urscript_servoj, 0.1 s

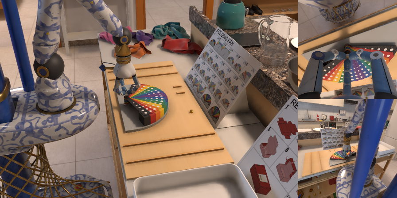R joints 22 6 24 139 -4 35 -35, 345 7 879, 0 0 -100, 77 64 0, 10, tips 0 -12 132, 11 6 132, -12 6 133. Torso joints 483. Base. Camera 216 -1170 1573, 16 84 -52, 98 -20 -2
servoj([0.3809, 0.1048, 0.4193, 2.4321, -0.0725, 0.6149, -0.6025])
rq_move(237)
set_thumb([0.000, -0.012, 0.132])
set_index([0.011, 0.006, 0.132])
set_middle([-0.012, 0.006, 0.133])
set_torso([0.483])
set_base([0.000, 0.000, 0.0000])

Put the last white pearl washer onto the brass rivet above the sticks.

servoj([0.3790, 0.1120, 0.4181, 2.4337, -0.0779, 0.6071, -0.5971])
rq_move(255)
set_thumb([0.000, -0.010, 0.130])
set_index([0.006, 0.004, 0.129])
set_middle([-0.006, 0.004, 0.129])
set_base([0.000, 0.000, 0.0002])
